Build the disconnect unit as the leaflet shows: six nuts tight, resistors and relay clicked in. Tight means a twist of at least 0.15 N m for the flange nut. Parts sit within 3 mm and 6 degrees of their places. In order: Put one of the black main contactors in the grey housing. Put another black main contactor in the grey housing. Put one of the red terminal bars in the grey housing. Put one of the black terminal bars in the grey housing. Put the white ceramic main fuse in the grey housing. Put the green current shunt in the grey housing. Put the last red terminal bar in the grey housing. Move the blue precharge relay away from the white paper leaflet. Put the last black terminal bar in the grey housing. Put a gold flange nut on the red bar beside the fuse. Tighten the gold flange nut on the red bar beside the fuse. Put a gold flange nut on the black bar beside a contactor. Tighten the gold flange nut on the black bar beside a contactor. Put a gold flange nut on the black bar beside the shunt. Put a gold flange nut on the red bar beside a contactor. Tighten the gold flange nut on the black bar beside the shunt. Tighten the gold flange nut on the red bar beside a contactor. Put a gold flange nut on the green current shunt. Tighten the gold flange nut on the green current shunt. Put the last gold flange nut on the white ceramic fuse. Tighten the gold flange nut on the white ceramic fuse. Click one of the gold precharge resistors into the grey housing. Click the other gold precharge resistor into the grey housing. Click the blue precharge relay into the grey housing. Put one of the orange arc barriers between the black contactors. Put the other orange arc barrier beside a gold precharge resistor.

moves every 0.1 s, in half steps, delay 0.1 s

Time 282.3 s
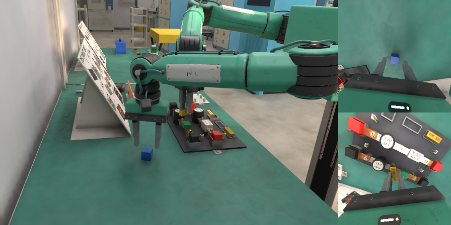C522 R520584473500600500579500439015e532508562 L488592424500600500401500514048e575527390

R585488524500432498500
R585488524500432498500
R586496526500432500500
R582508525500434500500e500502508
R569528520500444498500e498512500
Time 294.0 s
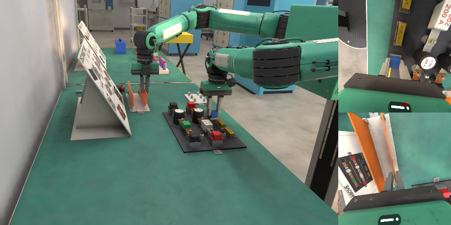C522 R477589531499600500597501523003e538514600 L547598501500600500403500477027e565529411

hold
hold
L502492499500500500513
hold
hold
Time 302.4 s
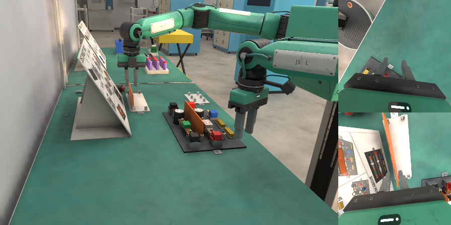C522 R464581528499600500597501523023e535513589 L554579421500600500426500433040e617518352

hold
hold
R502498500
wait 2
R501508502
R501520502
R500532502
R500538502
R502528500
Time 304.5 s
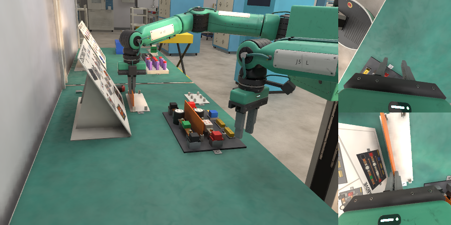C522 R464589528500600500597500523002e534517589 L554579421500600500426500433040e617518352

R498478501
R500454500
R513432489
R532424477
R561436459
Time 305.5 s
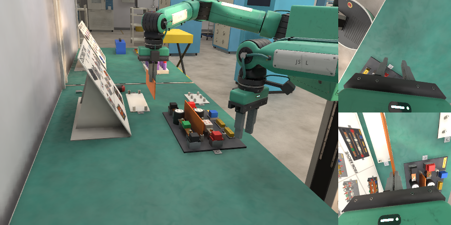C522 R489570510498600500597502523002e536504591 L554579421500600500426500433040e617518352

R608490425
R608490427
R608488427
R608490427
R605492428e494484437
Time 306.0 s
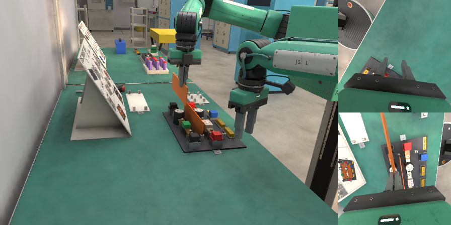C522 R518568490498600500597502523002e535500583 L554579421500600500426500433040e617518352

R600494431e497480434
R593504436e497490434
R585520444
R563540459
R541552475
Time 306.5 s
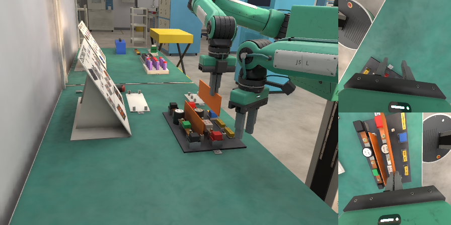C522 R543571473499600500597501523002e534496565 L554579420500600500426500433040e617518352

R519548490
R506536499
R503520503
R501506502
hold
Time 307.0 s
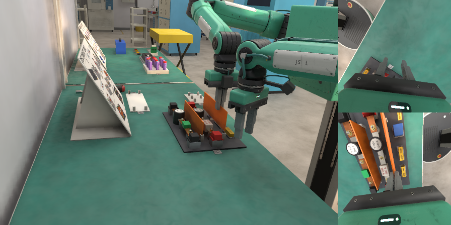C522 R546581470499600500597501523002e533502560 L554579421500600500426500433040e617518352

hold
hold
hold
R501498504
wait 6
R501502502
R501506502
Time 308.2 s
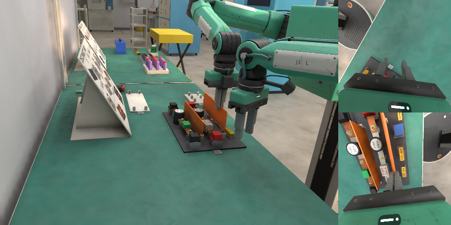C522 R546581470499600500597501523002e533502560 L554579420500600500426500433040e617518352

R501514502
R501522502
R501524502
R501522502
R501520502
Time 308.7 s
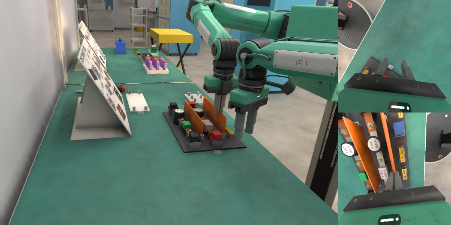C522 R546586471499600500597501523002e533505559 L554579420500600500426500433040e617518352

R501516502
hold
R501502502
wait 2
R501502502500500500540
R501502502500500500540
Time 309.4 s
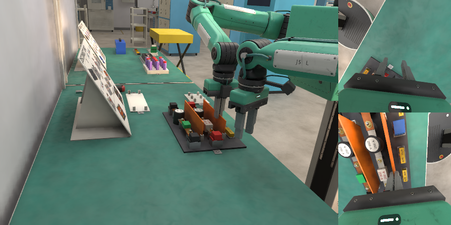C522 R546589471499600500597501523002e533507559 L554579420500600500426500433040e617518352

R500502502500500500540
R500498502500502500530
hold
hold
R501486502
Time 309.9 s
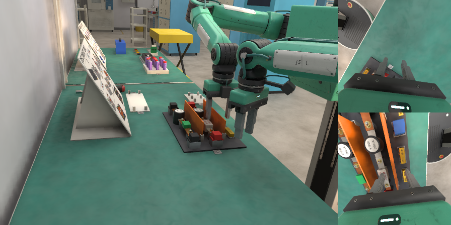C522 R546589471499600500597501522059e533507559 L554579420500600500426500433040e617518352

R501466502
R500450518
R494442550
R487448583e508466590
R483462607e513474612
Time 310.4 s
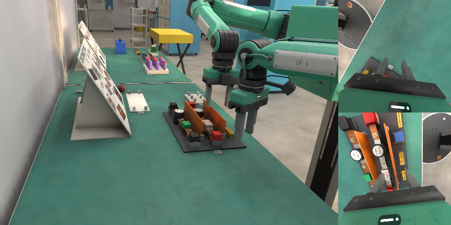C522 R545579477499600500597501522059e533502565 L554579420500600500426500433040e617518352

R482474621e519488621
R481480627500500498500e528496628
R479482626e536500628
R478482628e546504628
R481484625e552508619
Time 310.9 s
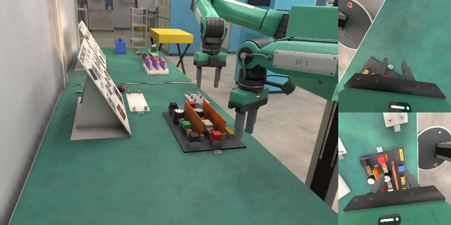C522 R539572509499600499597501522059e540498598 L554579421500600500426500433040e617518352

R483486615e555510605
R486488593
R489492563
R494494536
hold
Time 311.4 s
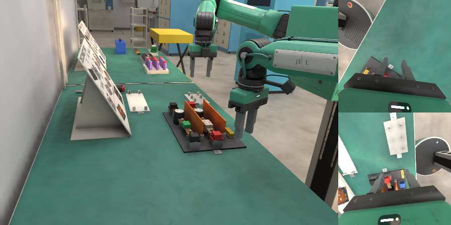C522 R535569534499600499597501522059e553500624 L554579421500600500426500433040e617518352

hold
hold
hold
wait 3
R502500499
hold
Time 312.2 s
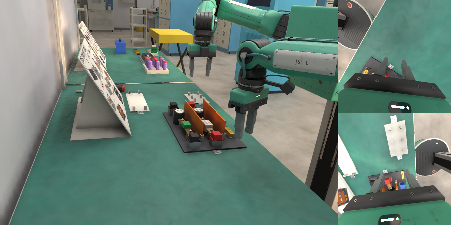C522 R534569535499600500597501522059e554501625 L554579421500600500426500433040e617518352

hold
hold
hold
hold
hold
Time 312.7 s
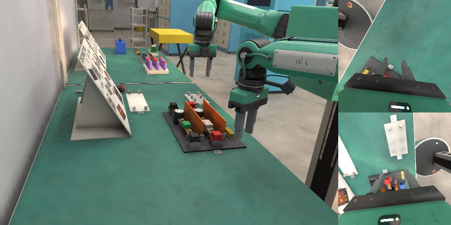C522 R535569534499600500597501522059e554501625 L554579421500600500426500433040e617518352

hold
hold
hold
hold
hold
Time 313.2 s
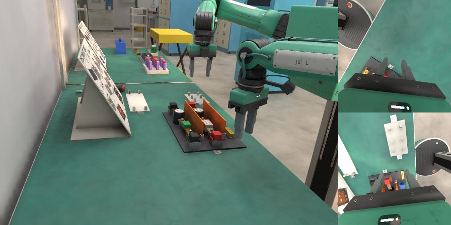C522 R535569534499600500597501522059e554501625 L554579421500600500426500433040e617518352

done
